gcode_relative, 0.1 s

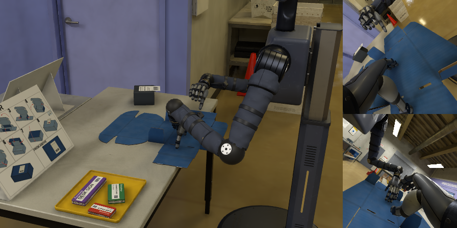R 406 -99 864, -1 77 -64, -2 64 77, 61, tips 15 9 124, 21 84 125, 4 85 125, -12 85 121, -28 87 109. L 427 126 769, 6 0 -100, -9 100 -1, 96, tips 15 20 118, 20 -112 120, 4 -116 119, -13 -115 117, -29 -112 97. Base. Camera -48 1661 1572, 29 -87 -39, -95 -32 1

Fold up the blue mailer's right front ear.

T1 G91 G1 X-19.1 Y-11.1 Z-8.1 A0.0 B0.0 C0.0 S61.2
